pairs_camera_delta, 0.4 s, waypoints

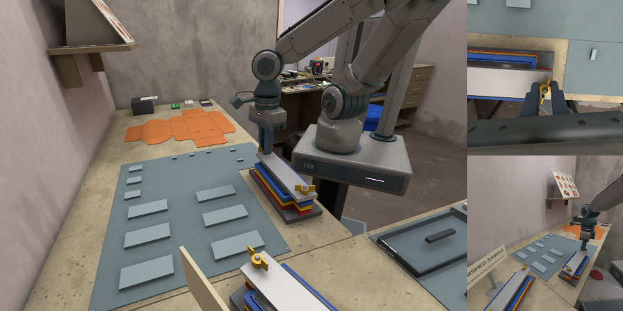R 90 -20 645, 3 88 47, -45 -40 80, 16. Base. Camera 371, -4 -88 -47

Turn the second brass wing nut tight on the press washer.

position x=+1 y=-1 z=-1 rotation rx=-0.2 ry=+1.4 rz=+0.3 grip=+34
